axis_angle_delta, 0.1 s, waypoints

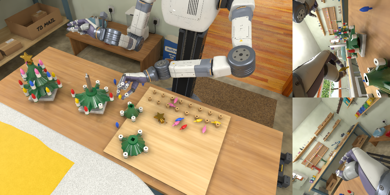R 458 -459 300, 62 -79 0, -79 -62 0, 11, tips 15 28 125, 15 65 125, 6 44 74, -10 40 66, -22 39 59. L 600 -100 130, 87 -14 -48, 1 97 -26, 3, tips 15 -34 124, 16 -59 126, 6 -44 67, -10 -42 59, -22 -41 53. Base. Camera 1127 301 843, -59 -31 -74, -46 89 0

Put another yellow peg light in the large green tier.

right position: 0.1 0.0 -0.1; gripper: 1.1; thumb: 0.0 0.0 0.0; index: -0.1 0.0 0.0; middle: 0.0 0.0 0.0; ring: 0.0 0.0 0.0; little: 0.0 0.0 0.0
left position: 1.5 -2.9 -0.2; rotation: 0.42 -0.62 -0.67 6.7; gripper: 0.0; thumb: 0.0 -0.3 -0.1; index: 0.1 0.4 -0.1; middle: 0.0 0.0 0.0; ring: 0.0 0.0 0.1; little: 0.0 0.0 0.0
base: 0.0 0.0 0.0
